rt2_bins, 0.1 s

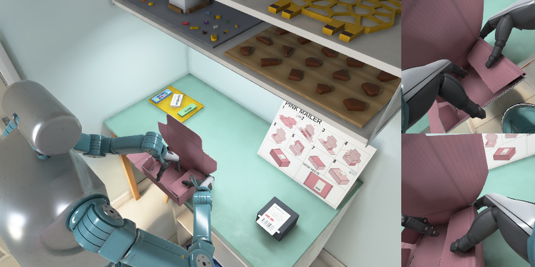R 499 -87 861, 0 87 -50, 94 -17 -29, 94, tips 15 -9 123, 20 94 127, 4 106 125. L 422 -3 887, -32 -2 -95, -95 -4 32, 96, tips 14 8 124, 21 -104 125, 5 -107 126. Base. Camera 4 -687 1962, 46 51 -73, 73 -69 -3

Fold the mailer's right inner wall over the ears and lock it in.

0 128 128 128 128 128 128 15 129 128 128 128 128 128 128 128 128 128 119 132 122 128 130 0 128 128 128 128 128 128 128 128 128 128 128 128
